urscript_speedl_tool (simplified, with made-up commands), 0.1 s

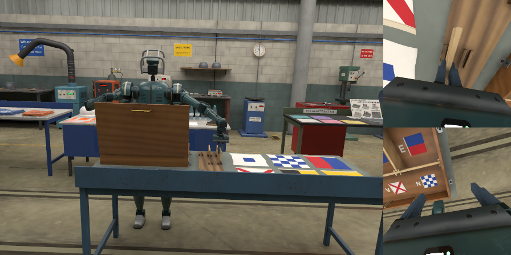R -616 432 2135, -1 100 1, -100 -1 0, 110. L 221 573 1961, 0 100 -1, -100 0 1, 8. Base. Camera 663, 1 20 98, 100 -3 0

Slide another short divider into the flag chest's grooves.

right: speedl(in_tool([0.000, 0.000, 0.000, 0.00, 0.00, 0.00]), a=5)
right: rq_move(0)
left: speedl(in_tool([-0.004, 0.007, -0.119, 0.00, 0.00, 0.00]), a=5)
left: rq_move(255)
set_base([0.000, 0.000, 0.00])
